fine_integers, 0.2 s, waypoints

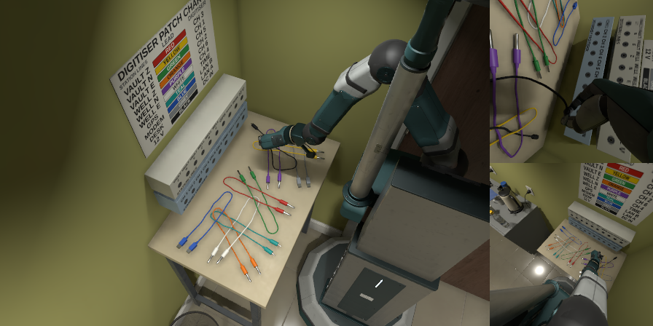R 88 539 982, 55 52 -65, -71 70 -4, 1, tips 15 36 124, 16 58 125, 7 45 63. Base. Camera -654 192 2004, 49 29 -82, 46 -89 -4
8820,53942,98168,-9135,21226,3707,58,1505,3586,12393,1581,5798,12532,664,4490,6311,0,0,0

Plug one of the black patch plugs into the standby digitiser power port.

6792,52000,102229,-9659,21187,3633,0,1828,6469,11099,2177,2897,11034,661,4489,6296,3,0,1
